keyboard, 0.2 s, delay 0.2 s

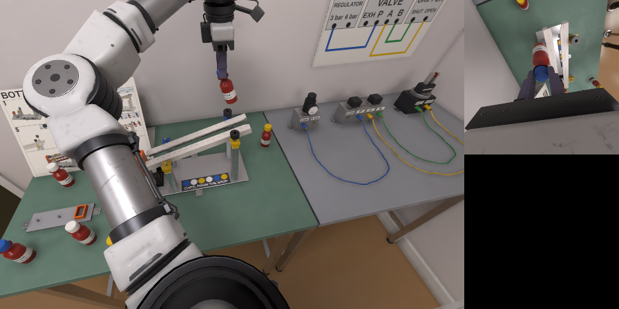R -28 271 539, 0 100 0, 17 0 -99, 26. Base. Camera 627, 0 75 66, 100 0 0

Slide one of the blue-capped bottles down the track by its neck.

> d32 f33 s13 x8
